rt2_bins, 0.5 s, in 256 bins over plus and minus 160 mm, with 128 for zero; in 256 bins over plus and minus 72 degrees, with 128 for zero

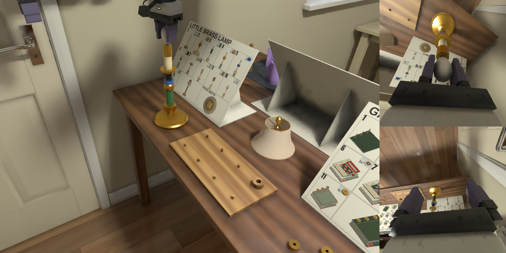R 634 -225 408, 0 0 -100, 0 -100 0, 94. L 284 -78 326, 0 0 -100, 28 -96 0, 34. Base. Camera 688 705 615, -43 -68 -59, -85 53 0

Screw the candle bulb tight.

0 128 128 128 128 128 128 0 128 128 128 127 128 28 185 128 128 128
